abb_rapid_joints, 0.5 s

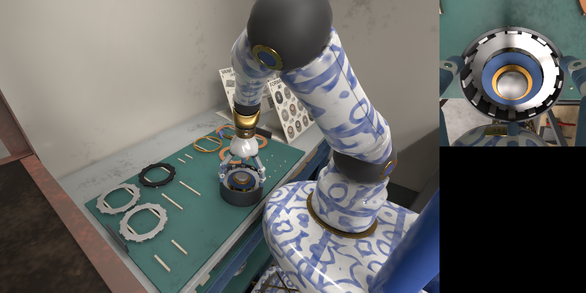R joints -70 42 -80 140 60 50 65, 354 10 92, 1 0 -100, -49 -87 0, 129, tips 0 -73 147, 62 36 148, -63 37 147. Torso joints 510. Base. Camera 40 482 562, 55 -63 -54, -76 -65 -1
MoveAbsJ [-69.6,41.9,-80.0,139.7,59.6,49.6,64.6], vmax, fine, tool0;
g_MoveTo 129.1;
Set_thumb [0.0,-72.7,147.0];
Set_index [62.2,35.8,148.0];
Set_middle [-63.4,36.6,147.3];
Set_torso [510.2];
Set_base [0.0,0.0,0.0];

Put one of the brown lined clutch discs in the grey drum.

MoveAbsJ [-63.7,42.8,-80.8,134.6,56.9,53.3,63.2], vmax, fine, tool0;
g_MoveTo 137.6;
Set_thumb [0.0,-76.8,147.0];
Set_index [66.2,38.3,146.9];
Set_middle [-65.5,38.2,147.3];
Set_base [-0.1,0.0,0.0];
